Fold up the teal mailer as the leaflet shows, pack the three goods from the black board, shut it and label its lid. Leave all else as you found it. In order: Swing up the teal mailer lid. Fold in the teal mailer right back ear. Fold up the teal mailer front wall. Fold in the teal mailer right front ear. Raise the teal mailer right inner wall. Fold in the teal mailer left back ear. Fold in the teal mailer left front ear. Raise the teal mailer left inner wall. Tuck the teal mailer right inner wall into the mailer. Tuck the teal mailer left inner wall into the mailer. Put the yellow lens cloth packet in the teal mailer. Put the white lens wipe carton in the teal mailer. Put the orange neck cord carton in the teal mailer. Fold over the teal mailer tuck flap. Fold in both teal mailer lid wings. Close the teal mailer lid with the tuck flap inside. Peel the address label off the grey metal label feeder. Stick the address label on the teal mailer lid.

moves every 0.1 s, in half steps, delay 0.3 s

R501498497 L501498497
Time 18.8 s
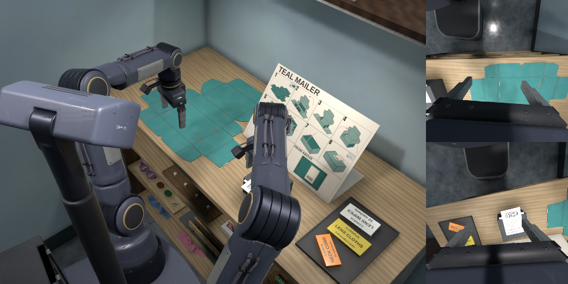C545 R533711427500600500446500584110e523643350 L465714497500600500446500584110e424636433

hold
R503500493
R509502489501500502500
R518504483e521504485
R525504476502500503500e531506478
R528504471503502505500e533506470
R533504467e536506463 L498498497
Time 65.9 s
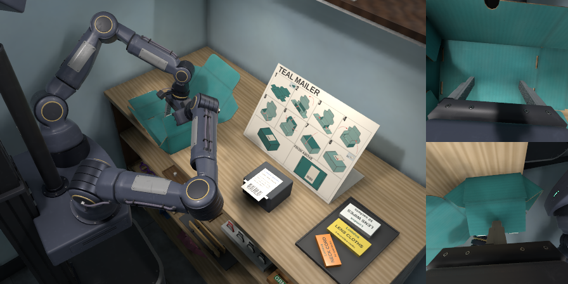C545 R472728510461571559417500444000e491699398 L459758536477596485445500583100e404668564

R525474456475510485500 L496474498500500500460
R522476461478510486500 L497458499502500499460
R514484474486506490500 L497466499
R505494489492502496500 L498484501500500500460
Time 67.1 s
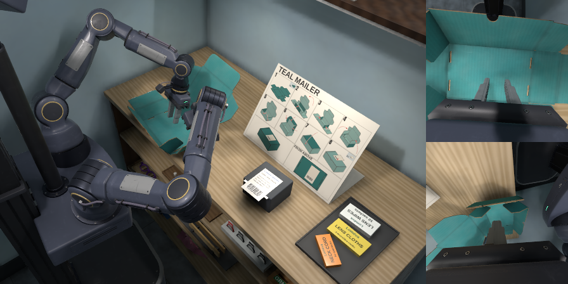C545 R482722494475585546412500452000e483684391 L459751536477596485445500584020e402664562

hold
hold
hold
hold
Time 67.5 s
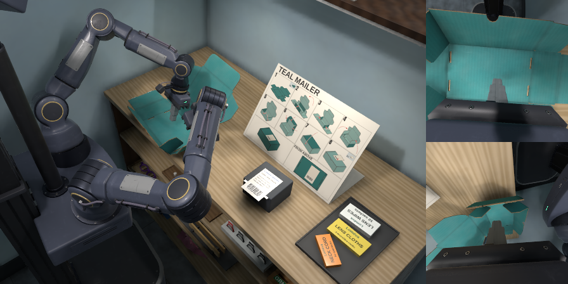C545 R482722494475585546412500452000e483684391 L459751536477596485445500584000e402664562

R496498498
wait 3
Le501496494
Le506480477
Le507470461
Le508468456
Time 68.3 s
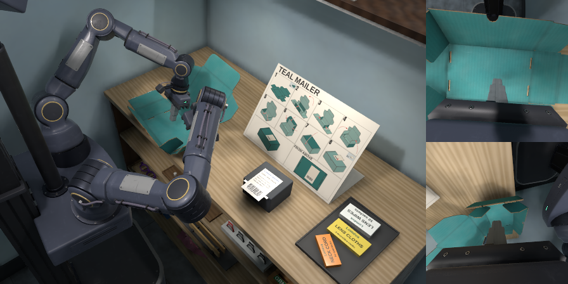C545 R482722494475585546412500452000e483684391 L459751536477596485445500583000e402664562

Le510472454
Le512474453
Le512478453
Le512482453
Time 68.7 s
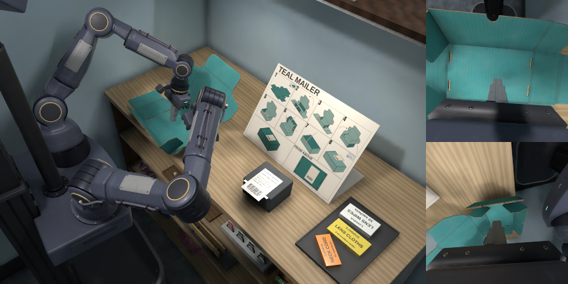C545 R482722494475585546412500452000e483684391 L459751536477596485445500584000e404657553

Le513484452
Le514486449
Le515490451
Le515492451
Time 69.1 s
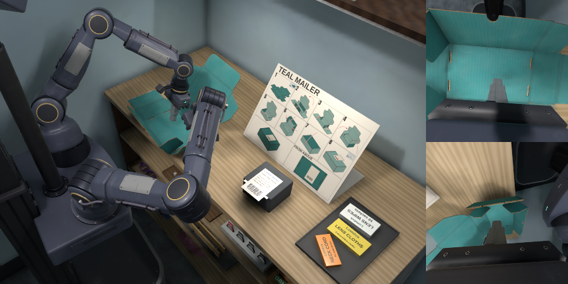C545 R482722494474585546412500452000e483684391 L459751536477596485445500583000e406653542

Le511496466
hold
hold
hold
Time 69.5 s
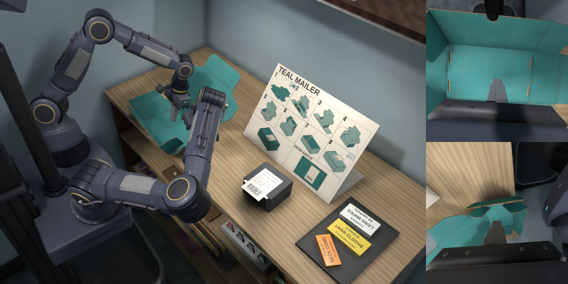C545 R482722494474585546412500452000e483684391 L459751536477596485445500583000e408651533

R484500519490524500540e495466521 L475478520506518481500
R470502538477548499540e486426546 L452456540512536465500
R458500545472556498540e480412567 L442446550515544458500
R465502544472556498540 L449452550514544461500
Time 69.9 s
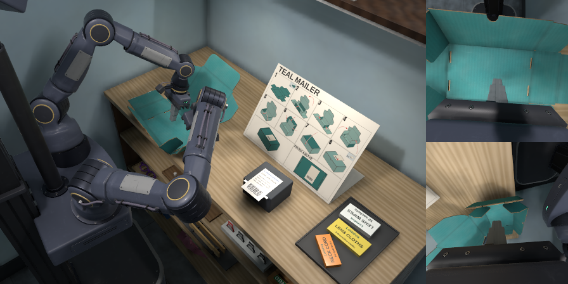C545 R482722494475585546411499454000e482681392 L458751537478597486446500584000e404648533

R469502543473556499540 L456460552511546463500
R467502544473558499540 L459470560508548466500
R468504541471558500540e488462603 L463482569503550469500
R470512538473556499540e496482600 L469492575496554473500
